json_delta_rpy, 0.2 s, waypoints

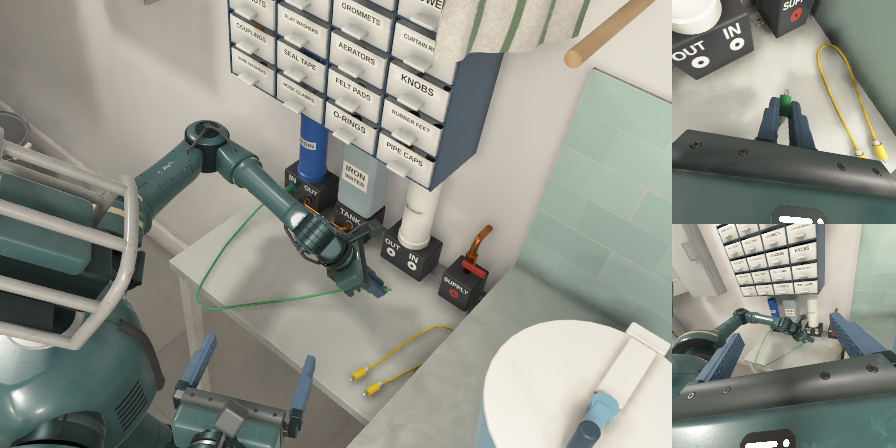R 313 -132 454, 32 94 -7, 95 -32 4, 110. L 549 269 69, 64 1 -77, 0 -100 0, 13. Base. Camera 316 -580 1149, 11 68 -72, 99 -9 7

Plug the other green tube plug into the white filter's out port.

{"right": {"position": {"x": -0.1, "y": 0.0, "z": -0.4}}, "left": {"position": {"x": -7.4, "y": 30.8, "z": 5.0}, "rotation": {"roll": 0.3, "pitch": 0.0, "yaw": 18.0}, "grip": 0.00}, "base": {"forward": -0.3, "left": -0.3, "turn_left": 0.0}}
